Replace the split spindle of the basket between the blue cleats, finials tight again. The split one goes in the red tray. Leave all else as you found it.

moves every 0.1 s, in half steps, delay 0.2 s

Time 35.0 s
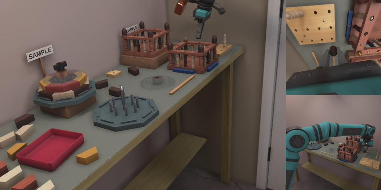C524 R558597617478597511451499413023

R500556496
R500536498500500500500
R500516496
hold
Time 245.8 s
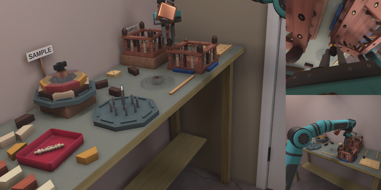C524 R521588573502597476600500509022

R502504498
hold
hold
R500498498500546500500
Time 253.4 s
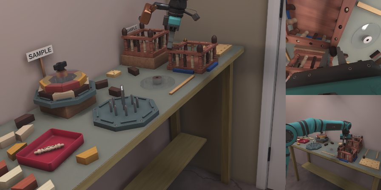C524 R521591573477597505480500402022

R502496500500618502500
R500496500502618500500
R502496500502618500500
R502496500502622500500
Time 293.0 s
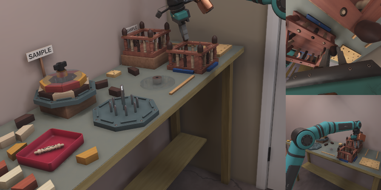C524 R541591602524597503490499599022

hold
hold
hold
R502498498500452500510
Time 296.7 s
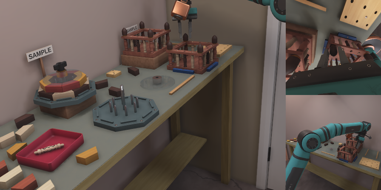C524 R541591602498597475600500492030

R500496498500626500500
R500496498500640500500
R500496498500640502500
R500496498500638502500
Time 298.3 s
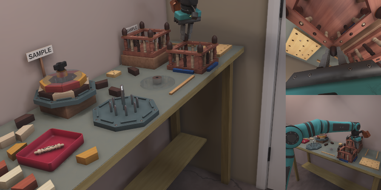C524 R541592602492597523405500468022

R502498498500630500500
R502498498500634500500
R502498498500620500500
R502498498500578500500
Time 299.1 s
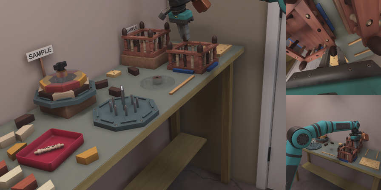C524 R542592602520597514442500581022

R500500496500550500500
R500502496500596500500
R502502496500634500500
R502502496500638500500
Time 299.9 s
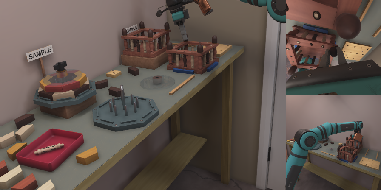C524 R541592602524597496519499598022

hold
R500498496500500500538
hold
hold
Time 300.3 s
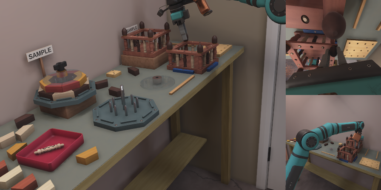C524 R541592602524597493528500596022

hold
hold
R502486498
R502470498
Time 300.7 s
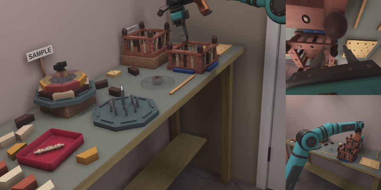C524 R541592602524597493528500596060

R507442491502492502500
R515422480501478504500
R530418455501446508500
R545432433500414514500
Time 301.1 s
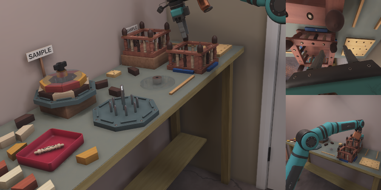C524 R542587602523597494526500597060

R557452414498390518500
R565464403498380520500
R565472399494378517500
R565474397492378515500
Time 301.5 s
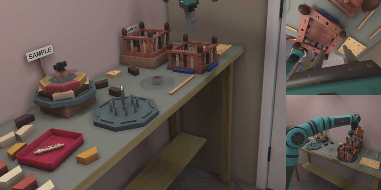C524 R550576590515599503475501597060

R563474399488382513500
R563474401487388510500
R555478414489416507500
R545482433494448503500
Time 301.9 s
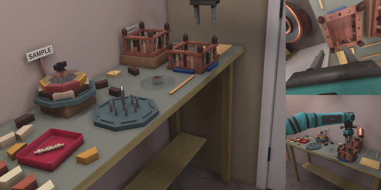C524 R561571573503600504416500555060

R527488459496478501500
R513492479498492500500
hold
hold
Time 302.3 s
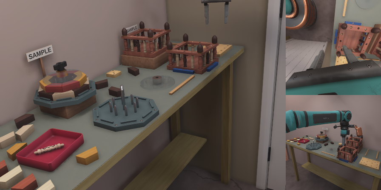C524 R568569562500600500404500526060

hold
hold
hold
hold
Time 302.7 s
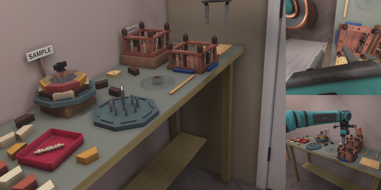C524 R568569562500600500403500526060

hold
hold
hold
hold
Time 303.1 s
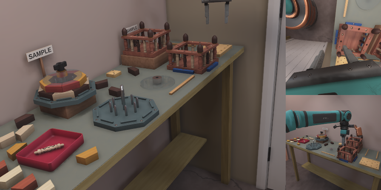C524 R568569562500600500403500526060

done
